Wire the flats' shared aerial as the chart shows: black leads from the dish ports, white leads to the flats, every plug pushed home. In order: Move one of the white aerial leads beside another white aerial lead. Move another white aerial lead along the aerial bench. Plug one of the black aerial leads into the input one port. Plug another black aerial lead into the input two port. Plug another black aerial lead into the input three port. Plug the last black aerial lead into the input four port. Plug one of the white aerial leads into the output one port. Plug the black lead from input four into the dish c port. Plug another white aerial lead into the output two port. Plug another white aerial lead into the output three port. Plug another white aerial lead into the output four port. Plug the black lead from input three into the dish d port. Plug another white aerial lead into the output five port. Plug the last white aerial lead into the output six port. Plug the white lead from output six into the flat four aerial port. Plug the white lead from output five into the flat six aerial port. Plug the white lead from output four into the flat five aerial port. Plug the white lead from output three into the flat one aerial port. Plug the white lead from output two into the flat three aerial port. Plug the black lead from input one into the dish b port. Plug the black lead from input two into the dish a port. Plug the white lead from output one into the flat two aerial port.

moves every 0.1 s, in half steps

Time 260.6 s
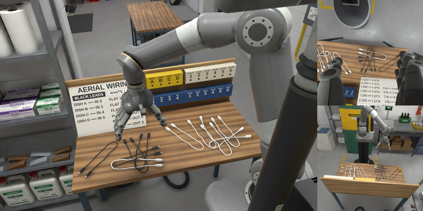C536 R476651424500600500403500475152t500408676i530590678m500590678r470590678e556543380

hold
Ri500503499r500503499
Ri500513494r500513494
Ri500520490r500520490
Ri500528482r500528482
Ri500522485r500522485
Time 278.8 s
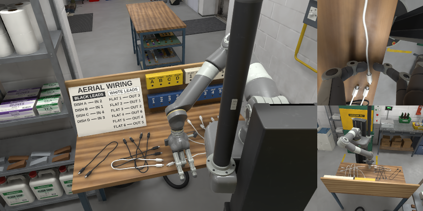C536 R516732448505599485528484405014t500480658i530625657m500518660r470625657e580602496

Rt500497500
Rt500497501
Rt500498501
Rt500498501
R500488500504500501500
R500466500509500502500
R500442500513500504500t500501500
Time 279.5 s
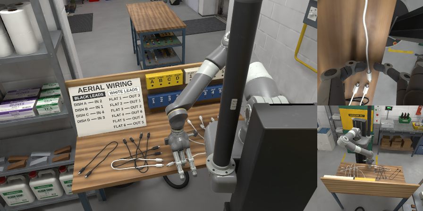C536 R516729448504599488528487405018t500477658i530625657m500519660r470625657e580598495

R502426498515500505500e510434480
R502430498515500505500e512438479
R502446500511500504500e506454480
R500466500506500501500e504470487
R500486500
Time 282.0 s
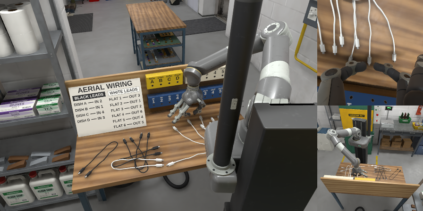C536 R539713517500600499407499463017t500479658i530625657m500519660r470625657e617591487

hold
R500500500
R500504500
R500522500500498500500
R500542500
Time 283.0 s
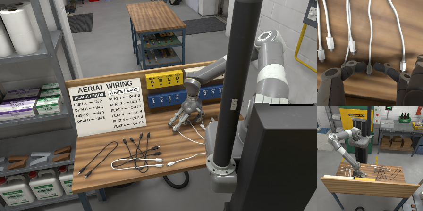C536 R539729517500600500408500462017t500479658i530625657m500519660r470625657e614602491

R502528498
R500516500
hold
R500500500
hold
Rt500504500m500496500
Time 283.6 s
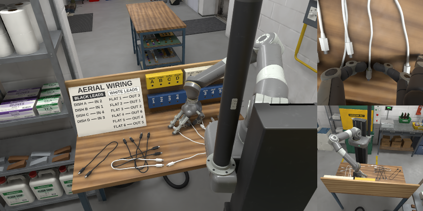C536 R539733517500600500408500462017t500479658i530625657m500519660r470625657e613604492

R500498500t500505500m500495500
R500496500m500495500
Rt500504500m500495500
Rt500503500m500495500
Rt500504500m500495500
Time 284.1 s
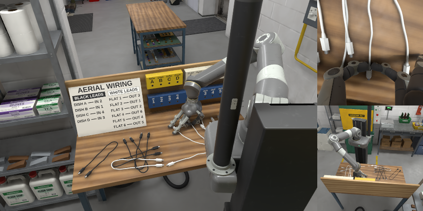C536 R539732517500600500408500462004t500484658i530625657m500512660r470625657e614604492

Rt500504500m500495500
Rt500504500
Rt500502499m500496498r500499501
Rt500503497i500497502m500494496r500496503
Ri500496503m500493496r500495504
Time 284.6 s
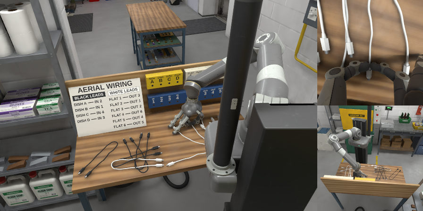C536 R539732517500600500408500462000t500486658i530624658m500509661r470624658e614604492

Rt500503498i500495504r500495504
Ri500494505r500494504
Rr500495504
R500498500i500496503
R502490500
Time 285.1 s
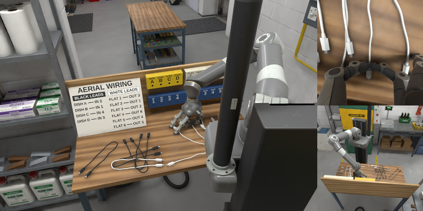C536 R539732517500600500408500462000t500486658i530617663m500509660r470617663e614604492

R502482500
R500470500
R500462500
R500462500
R500468500e507484493
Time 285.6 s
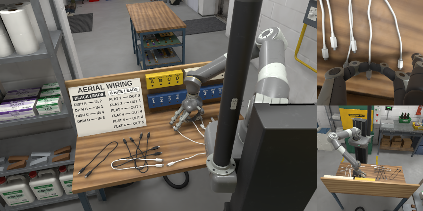C536 R539724517500600500408500462000t500486658i530615664m500508660r470615664e615597490

R500482500
R500496500
hold
hold
R497484484500488500500
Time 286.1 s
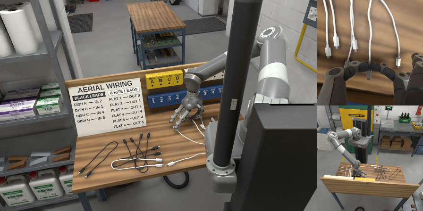C536 R539722517500600500408500462000t500486658i530615664m500509660r470615664e615597489

R494466469500478502500
R490450451498466502500
R488444437496456503500e511458482
R483446424496448503500e511462482
R481456416495442503500e505468485
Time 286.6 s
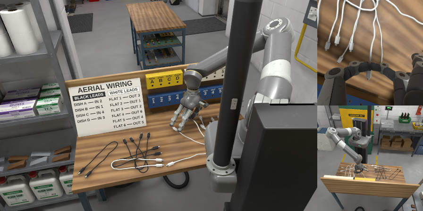C536 R535709502498600498427497431000t500486658i530615664m500508660r470615664e618586485

R480476410493438504500e498480492
R480496408491436504500e490496502
R480520410491438504500e480514514
R481540414491442504500e468528523
R483554424490448502500e459538529
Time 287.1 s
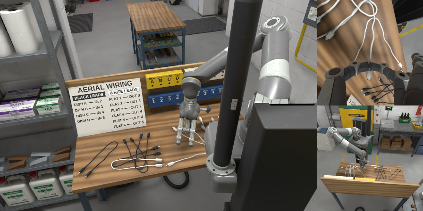C536 R530710477498599490479490403000t500486658i530615664m500508660r470615664e613586486

R485564434490454500500e453546532
R489564453494468501500e456548527
R494560471496480501500e467544521
R499550484498490500500e476538515
R499542496e488532511
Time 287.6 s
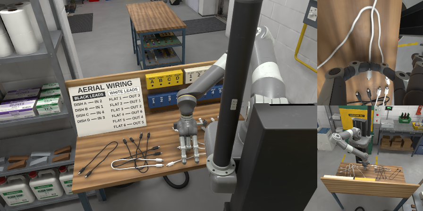C536 R527727465501599484507484401000t500486658i530615664m500508660r470615664e603598493

R500532502
R502522500
R500510500
hold
R500500500
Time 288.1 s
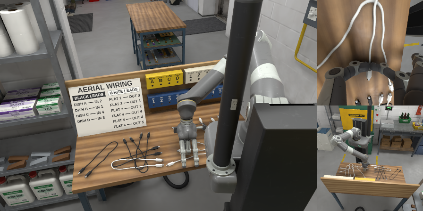C536 R527732466501599484506484401000t500486658i530615664m500508660r470615664e601602495

hold
Ri500501500m500495497r500501500
Rt500501499i500503498m500498498r500503498
Rt500496499i500506495m500505499r500506495
Rt500493500i500506495m500510500r500506495
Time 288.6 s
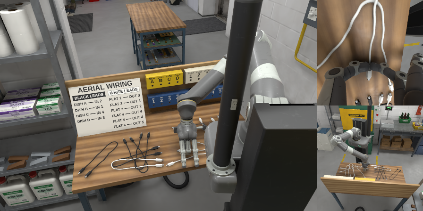C536 R527732466501599485506484401001t500485658i530617664m500510660r470617663e601602494

Rt500493500i500509492m500510500r500505496
Rr500505496
Ri500504496m500503500r500504496
Rt500497501
Ri500503497r500503497
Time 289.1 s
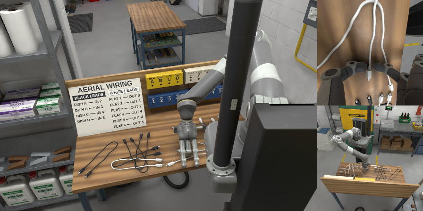C536 R527732466501599485506485401017t500479657i530622660m500519660r470621660e601602494

Rr500505496
R500498500r500503497
R500478500504500501500r500503497
R500452498510500500500
R502432498516500501500t500501500e500436482
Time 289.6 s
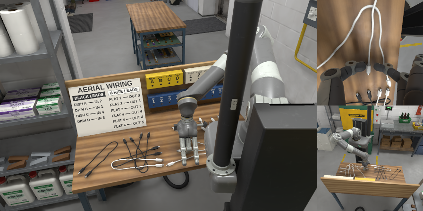C536 R527725466501600490507490401018t500478658i530623659m500519660r470625657e601596493

R500424498516500501500e504432477
R500436500515500501500e504444479
R500456500510500500500
R500478500
hold
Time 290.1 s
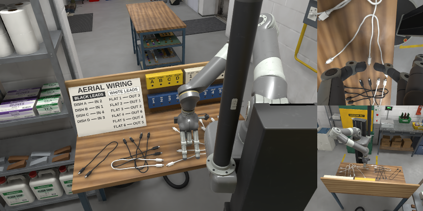C536 R527712466500600500506500400017t500479658i530623659m500519660r470625657e602583488

R500500500500500500500
hold
hold
R489500498500514500500
R479500496500530500500
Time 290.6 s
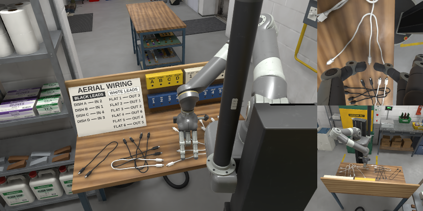C536 R526712465500600500499500400017t500479658i530623659m500519660r470625657e602583489

R466500494500544500500
R458500494500558500500e473532516
R449502492500568500500e467538519
R447502492500572500500e463538518
R445500492500572500500e462536516
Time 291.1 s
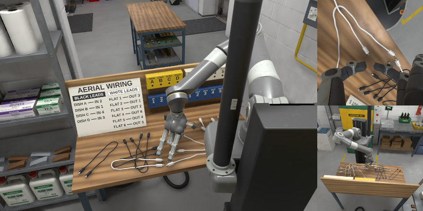C536 R513713464500600500441500419017t500479658i530623659m500519660r470625657e593592493

R445500491500574500500e460538514
R447500492500574500500e462536512
R447500492500574502500e461532508
R447500492500572502500e463536507
R447500492500572500500e458536506
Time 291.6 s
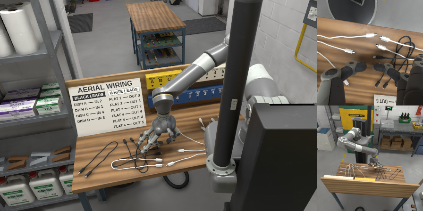C536 R498713462500600500402500478017t500479658i530623659m500519660r470625657e582602496

R445500492500574500500e458534504
R447502492500572502500e460536502
R453502491500564502500e465530501
R460500494500556500500e469524500
R471500496500542500500e480520500
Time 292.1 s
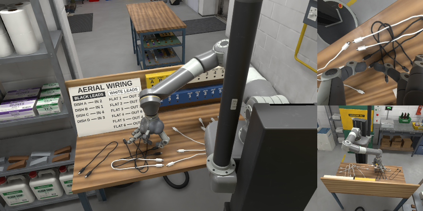C536 R484713460501600500408501539017t500479658i530623659m500519660r470625657e571611497

R481500498500526502500
R491500498500512502500
R498498498
hold
hold
R500506500500512500500
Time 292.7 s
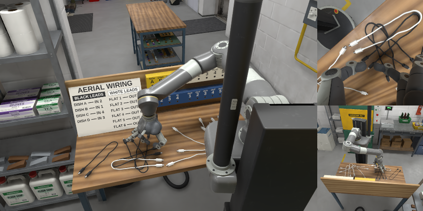C536 R483713459500600500412500547017t500479658i530623659m500519660r470625657e569612497

R500514500498528500500
R500520500496538503500
R500522502496546503500e513540504
R500522500496548503500e517544505
R498524500497548505500
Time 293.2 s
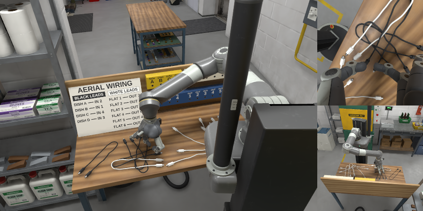C536 R482718460498600497435500576017t500479658i530623659m500519660r470625657e572621498

R498524500499548504500
R500524500499548504500
R500524500499546504500e516544499
R500524498499542504500
R500526500498530502500
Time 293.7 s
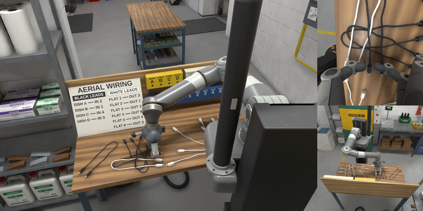C536 R482725460493600498475500597017t500479658i530623659m500519660r470625657e576632497

R500530500500518502500
R500532500500510502500
R502530500
R500518500
hold
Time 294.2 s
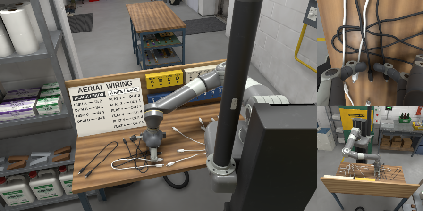C536 R482732460492600498485500599016t500479658i530623659m500519659r470625657e576637497

hold
R502502500m500501501
hold
hold
hold
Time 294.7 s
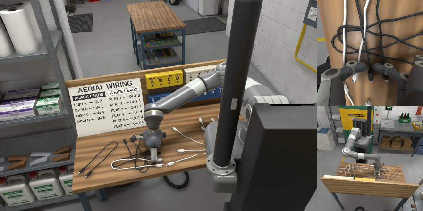C536 R482732460491600498484500599016t500479658i530623659m500519660r470625657e576637497

R500498500m500501501
R500492500
Rm500501501
hold
hold
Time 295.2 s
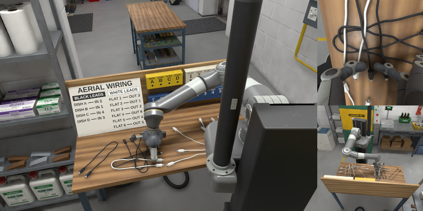C536 R482731460492600498484500599017t500479658i530623659m500519661r470625657e576636497

Rm500500499
hold
hold
hold
hold
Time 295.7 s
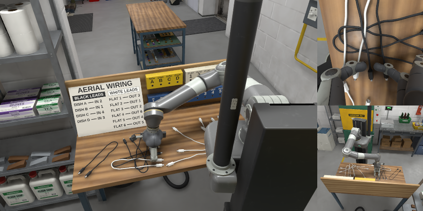C536 R482731460492600498484500599017t500479658i530623659m500519660r470625657e576636497

Rt500503500i500502498m500497500
Rt500505500m500496500
Rm500496500
Rt500504500m500496500
Rt500504500m500496500
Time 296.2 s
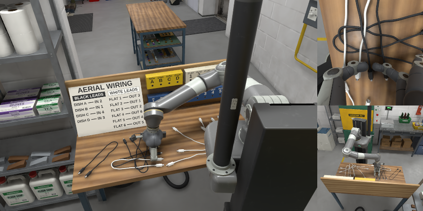C536 R482731460492600498484500599009t500483658i530622660m500515660r470625657e576636497

Rm500496500
Rt500504500m500496501
Rt500504500m500496501
Rt500504500m500495500
Rt500505499m500494499
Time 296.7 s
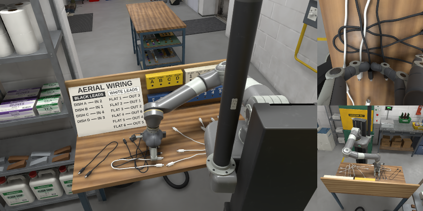C536 R482731460492600498484500599000t500487659i530622660m500511661r470625657e576636497

Rt500505499m500494499
Rt500503498m500495497r500499501
Rt500508494i500499500m500487491r500494505
Rt500513491i500496503m500479486r500493506
R500498500t500514491i500493506m500479486r500492506
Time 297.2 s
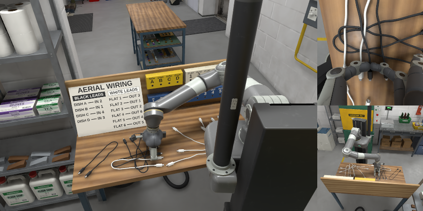C536 R482731460492600498484500599000t500489658i530617663m500509660r470621660e576636497

R500492500t500511493i500494505m500482489r500492506
R500482500t500508495i500494504m500487493r500492506
R500470500501500496500t500507496m500488494r500492505
R500462500502500491500r500492505e478474500
R500464500502500489500t500508495m500487493r500492505
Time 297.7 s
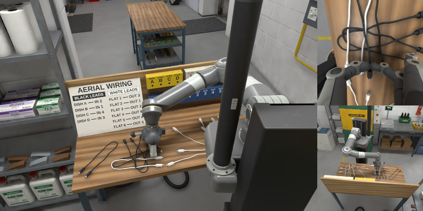C536 R482725460495600499484500599000t500488659i530605672m500509661r470608669e574632497

R500468500502500489500r500492505
R500480500500500492500t500509494m500487492r500492505
Ri500504497r500492504
Rm500486492
hold
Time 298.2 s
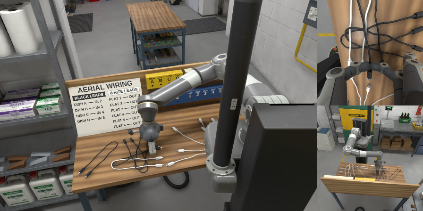C536 R482721460500600500484500599000t500488659i530603674m500509661r470597675e570627497

Rt500510494m500485491r500497501
R500498498500498500500t500510493
R500478500502496502500m500484490
R500452500506490501500
R500422500511484502500t500512492m500483489e496440499
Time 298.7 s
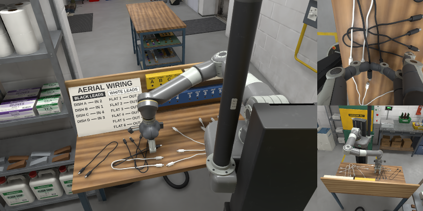C536 R482715460500600502480498598000t500488659i530602674m500509661r470594676e570623497

R498398498515478503500m500482489e504424499
R498382498522470508500t500513491m500481487e502404491
R496374499529462511500t500514490m500479486e505392485
R496374499533460514500t500515490m500478485e518392480
R494374501534458520500e536400477
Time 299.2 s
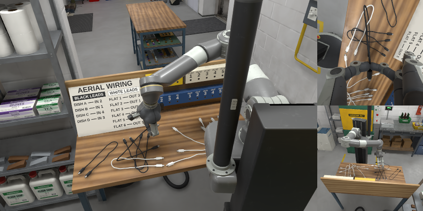C536 R481683460486596523453473584000t500488659i530602674m500509661r470594676e573597494

R491372504531458520500e553416477
R489374506524462520500e566436481
R484376511520462520500e574456483
R481376516516464519500e573474486
R479374518514466518500e567490491
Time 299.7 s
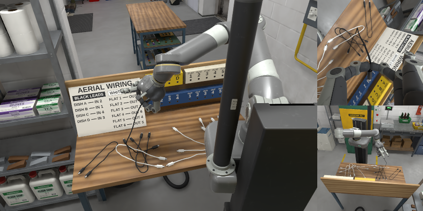C536 R476647462457584534435445552000t500488659i530602674m500509661r470594676e590580489

R476374521511466516500e560502494
R476376521507466517500e553514498
R476376521508468519500e543520502
R476376523506468519500e532526506
R474376522506466519500e520528508
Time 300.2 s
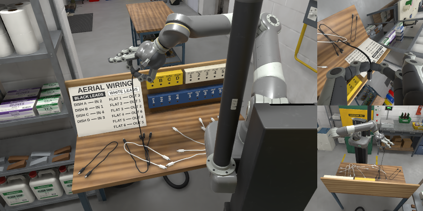C536 R469612467435572524432431525000t500488659i530602674m500509661r470594676e603583488

R467380519504464520500e500530512
R462388514502464520500m500477484e483532516
R471430508501476514500
R488478502
R500498500
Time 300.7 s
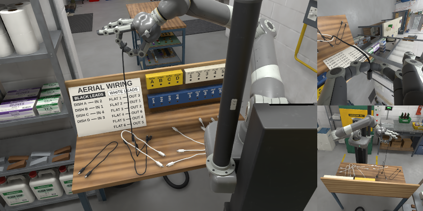C536 R462589470422563508438422506000t500488659i530602674m500509661r470594676e601588491

hold
hold
hold
hold
hold
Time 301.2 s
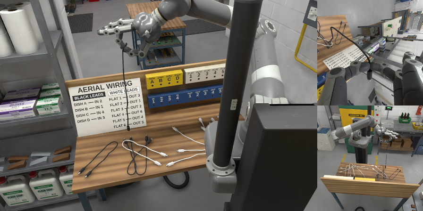C536 R462589470422562508438422507000t500488659i530602674m500509661r470594676e601589491

hold
hold
hold
hold
hold
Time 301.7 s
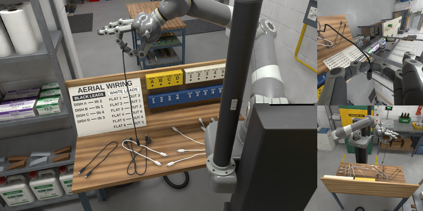C536 R462589470422562508438422507000t500488659i530602674m500509661r470594676e601589491

hold
R458502484501484504500
R416510468501468506500e421532522
R408542469500468502500e417544523
R429572480498476500500e440552518
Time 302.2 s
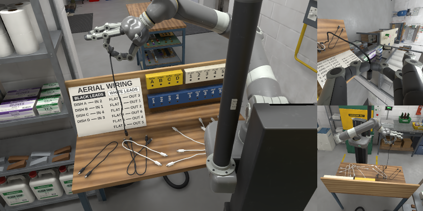C536 R448594465421561494439421495000t500488659i530602674m500509661r470594676e588594494

R471588498498486502500e483568518
R504600518500492502500e522576516
R523604534e543578512
R533602542e556578507
R542598549500500502500e563576500
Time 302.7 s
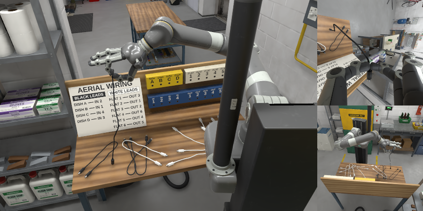C536 R448621470421560488441420491000t500488659i530602674m500509661r470594676e593614498

R551596559
R556592568498500500500e577576487
R559590570498500502500e575578479
R556592568e568576474
R556596566500500502500e565570469
